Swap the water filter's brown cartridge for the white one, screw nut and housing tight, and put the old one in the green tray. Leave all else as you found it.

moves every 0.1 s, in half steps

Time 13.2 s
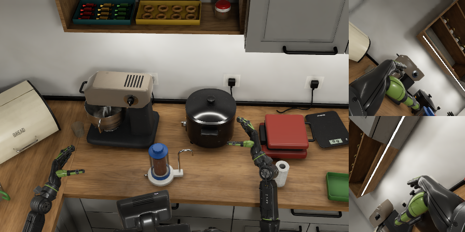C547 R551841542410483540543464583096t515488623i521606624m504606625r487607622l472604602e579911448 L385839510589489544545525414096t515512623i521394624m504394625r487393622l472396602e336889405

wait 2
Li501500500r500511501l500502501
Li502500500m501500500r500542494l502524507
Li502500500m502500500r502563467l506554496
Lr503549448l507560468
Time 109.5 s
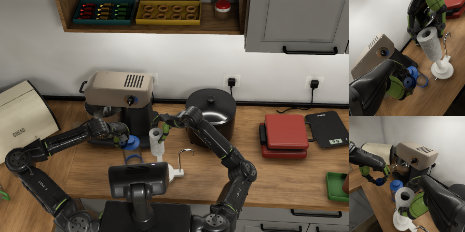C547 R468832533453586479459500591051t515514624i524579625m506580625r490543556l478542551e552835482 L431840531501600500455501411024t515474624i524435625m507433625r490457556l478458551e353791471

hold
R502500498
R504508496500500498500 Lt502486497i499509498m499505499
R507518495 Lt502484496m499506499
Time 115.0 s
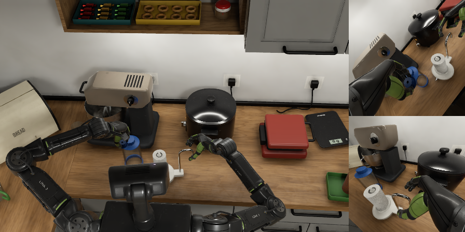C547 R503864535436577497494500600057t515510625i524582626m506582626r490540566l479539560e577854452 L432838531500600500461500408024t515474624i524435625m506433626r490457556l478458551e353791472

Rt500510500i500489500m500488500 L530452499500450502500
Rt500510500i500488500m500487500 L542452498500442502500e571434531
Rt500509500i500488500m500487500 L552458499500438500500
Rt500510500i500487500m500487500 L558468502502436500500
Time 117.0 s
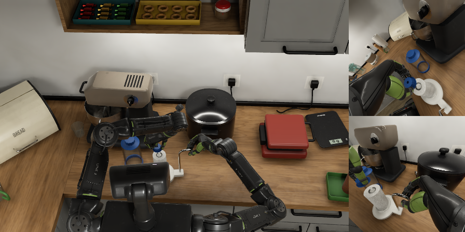C547 R503863534436577497494500600010t515534625i523559625m507559625r490540567l479539560e577853452 L468849532500600500597500477024t515474625i524435625m506434626r490457556l478458551e425787495

L498498498t501489497i498506498m500504499
Lt501490498
Li499505499m500503499
Lm500504499
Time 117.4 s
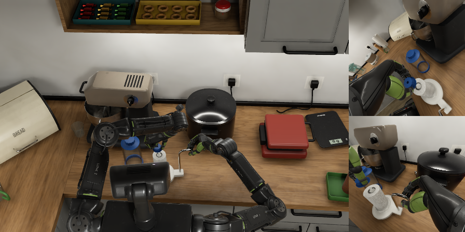C547 R503864535436577497494500600010t515534625i523559625m507559625r490540567l479539560e577853452 L468849532500600500597500476025t515474625i523435625m506434626r490457556l478458551e425787495

Lt501489497i499506498
R494498497 L494498499t501490498
hold
Lt501489497
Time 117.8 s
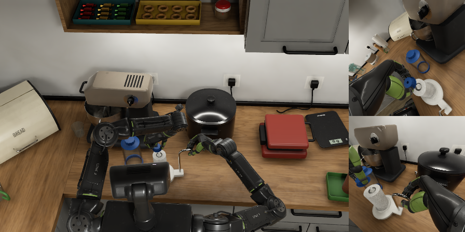C547 R503864534436577497494500600010t515534625i523559625m507559625r490540567l479539560e576854452 L467849533500600500597500476025t515474624i523435625m506434626r490457556l478458551e424787495

R496496498 Lt501488497m500505498
Li499507498
Lt501486497i499508498m500506498
L502512498t501486496
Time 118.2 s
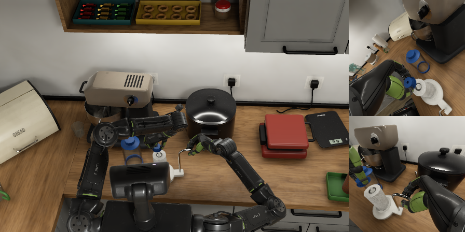C547 R503864534436577497494500600010t515534625i523559625m507559625r490540567l479539560e576854452 L468850533500600500597500476024t515474624i523435625m506434626r490457556l478458551e424787495

L508530501e509538511
L506538503e507548515
L502532500e503538510
L500520498500512500500e493524507
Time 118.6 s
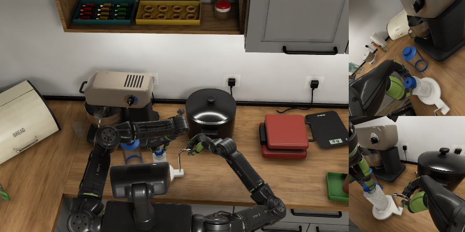C547 R503864535436577497494500600010t515534625i523559625m507559625r490540567l479539560e576854452 L469857533500600500597500476024t515474624i523435625m506434626r490457556l478458551e425794497

L498512496500528500500e485506505
L496506498500536498500t501485497e480492502
L496504498500538498500
L498506498500538500500
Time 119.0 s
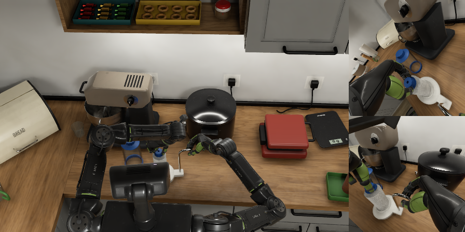C547 R502863534436577497494500600010t515534625i523559625m507559625r490540567l479539560e576854452 L469859533500600500587500451024t514474624i523435625m506434626r490457556l478458551e421794498

L498506498500536500500t501486497
L498506498500528500500t501488497i499507498m500505498
L498504498500516500500t501490497i499506498
R498498498 L498502498t500491498i499505499m500504499
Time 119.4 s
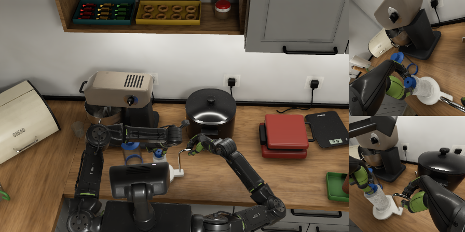C547 R503864534436577497494500600010t515534625i523559625m507559625r490540567l479539560e576854452 L469860533500600500577500437024t515474624i523435625m506434625r490457556l478458551e417793498

L498502498500502498500t500490497i499506498
Lt500486497i499507498m500505499
Lt500486496i499508498
L498502498500500500500t500484496i499509498m500506499
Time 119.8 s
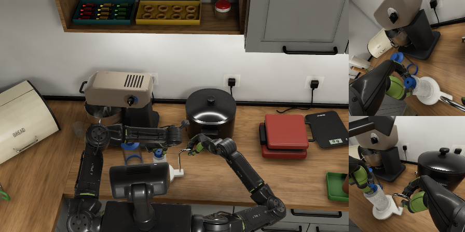C547 R503864534436577497494500600010t515534625i523559625m507559625r490540567l479539560e576854452 L469860533500600500577500436024t515474624i523435625m506434625r490457556l478458551e417793498

hold
L496502498500502500500i499508498
L496502498500534498500t501485497i499507498m500505499e474492499
L496502498498572498500t500487497m500504499
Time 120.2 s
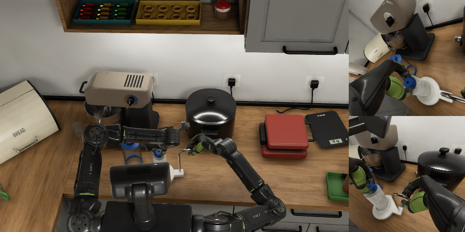C547 R503864534436577497494500600010t515534625i523559625m507559625r490540567l479539560e576854452 L469860533500600501565501424024t514474625i523435625m506434625r490457556l478458551e415792498

L496502496498594498500t501488497i499506498e420486494
L496502496498602500500t500489497i499505498m500503499
L496502496500602500500t500490498i499505499e409502489
L496502496498602498500
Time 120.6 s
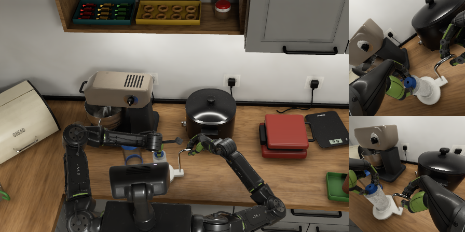C547 R503863534436577497494500600010t515534625i523559625m507559625r490540567l479539560e576854452 L469860533500600501497501400025t515474625i523435625m506434625r490457556l478458551e397790496

L496502496498600498500t500486496i499507498m500504499e415516484
L496504496500598500500t499487496
L496504496500590500500t499488497i499506498e449512485
L496502498498580498500t499487497i499508498
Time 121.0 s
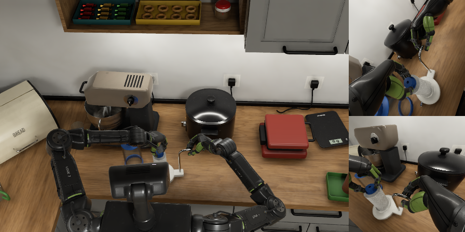C547 R503864534436577497494500600010t515534625i523559625m507559625r490540567l479539560e576854452 L469860533500600501434500425024t515474624i523435625m506434625r490457556l478458551e382793493

L496502498498572498500t500483495i499509497m500507498
L496502498498570500500
L496502498500570500500e493564511
L498500498500572500500i499509498e502588516
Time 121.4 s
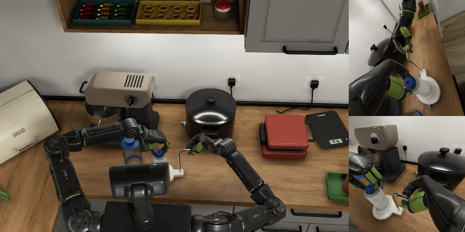C547 R503864534436577497494500600010t515534625i523559625m507559625r490540567l479539560e576854452 L469860533500600501405500467024t514474624i523435625m506434625r490457556l478458551e378801493

L498500500498580500500t501482495e520606520
L496500500498590500500
L496500500498598500500t500483495
L498500500500598500500t500484496m500506499
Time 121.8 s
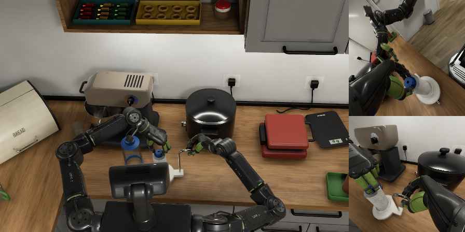C547 R503864534436577497495500600010t515534625i523559625m507559625r490540567l479539560e576854452 L468860533500600501406500533024t515473624i524435625m506434625r490457556l478458551e386817497

L500500498498568500500t500485496
Lt500486497i499508498m501505499
L498500498500506502500t499487497i499507498m501503499
Lt499488497i499506498
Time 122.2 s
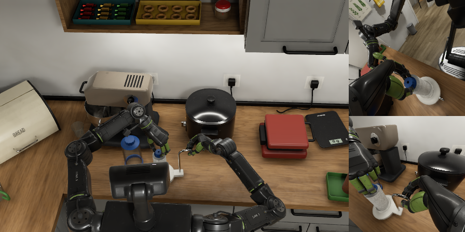C547 R502864534436577497494500600010t515534625i523559625m507559625r490540567l479539560e576854452 L469860533501600500415500552024t514474624i524435625m507434625r490457556l478458551e394818500

Lt499489497i499505498m500502499
Lt499491498i499504499
Lt500496499i500502500m500501500
Lt500501500i500499500m500500501
Lt500503500i500497500m500498500
Lt500505500i500496500m500495500
Lt500506500i500493500m500492500r500502503l501502502
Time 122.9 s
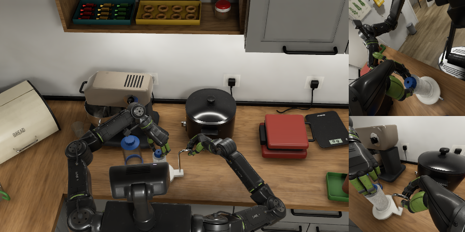C547 R503864534436577497494500600010t515534625i523559625m507559625r490540567l479539560e576854452 L469860533500600500415500552030t514477624i524432625m507432625r490457556l478458551e394818500

Lt500503500i500495500m500492500r500501503l501503503
Lm500493501r500502506l500502505
L498498496500498500500m500499500r500500504
L498498496500462500500t501499500m500502500r500500502l500500503
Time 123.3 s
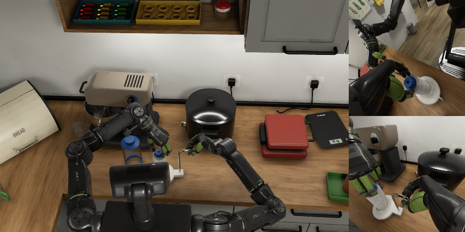C547 R503864534436577497494500600010t515534625i523559625m507559625r490540567l479539560e576854452 L469861533500600500414500552040t514481624i524427625m507424625r490459562l478461556e394818500

L498498498502418500500r500500502
L496498498502402500500r500500502l501500502e422472476
L496496496500406498500r500500502
L498496498500414498500r500500502l501500502e460454482
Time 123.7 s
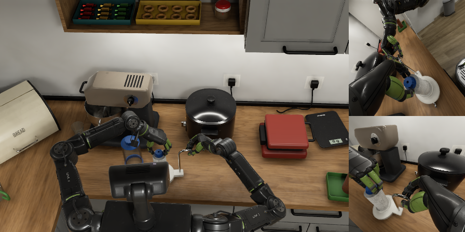C547 R502863534436577497494500600010t515534625i523559625m507559625r490540567l479539560e577853452 L468861533499600500400499491038t515480624i524427625m507426625r490459564l479461558e380814495

L498498498500420498500
L500496498500422498500r500501501l500500501
L500498498500424500500r500501501e506452497
L498498498500422500500
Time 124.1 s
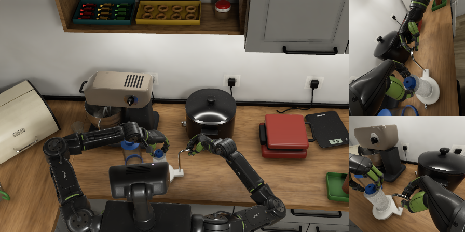C547 R503864534436577497494500600010t515534625i523559625m507559625r490540567l479539560e576854452 L469861533500600500421500438038t515480624i524427625m507427625r490460566l479461560e377804493

L498498498500420500500
L500498498500412500500e549476515
L500498498502400500500
L500496498502390502500
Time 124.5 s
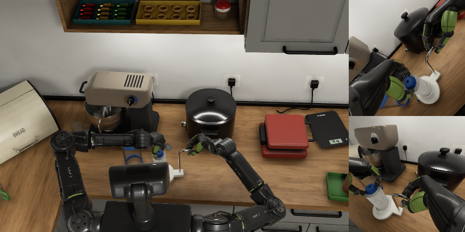C547 R502864534436577497494500600010t515534625i523559625m507559625r490540567l479539560e576854452 L468861533500600500475500403038t515480624i524427625m507427625r490460566l479461560e387798496

L500496500500386502500e602492522
L500498500500386500500
L498498498500386502500e603510512
L498498496500386502500e602508504
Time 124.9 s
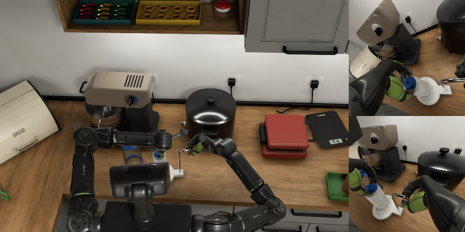C547 R503864534436577497494500600010t515534625i523559625m507559625r490540567l479539560e576854452 L469861534501600501555500417038t515480624i524427625m507427625r490460566l479461560e407798499

L499498494500388502500e601490494
L498498496500388500500
L498494498500386500500
L496500496498388500500e573524489
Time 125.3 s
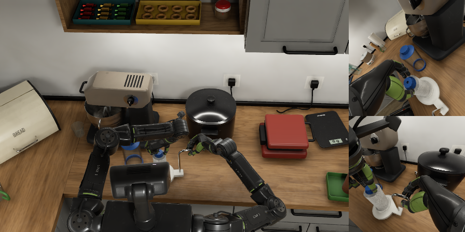C547 R503864534436577497494500600010t515534625i523559625m507559625r490540567l479539560e576853452 L469860534500600501599500485038t515480624i524427625m507427625r490460566l479461560e426800498

L496502496498388500500e576500479
L498496498502410500500e564492478
L500494498502454500500
hold
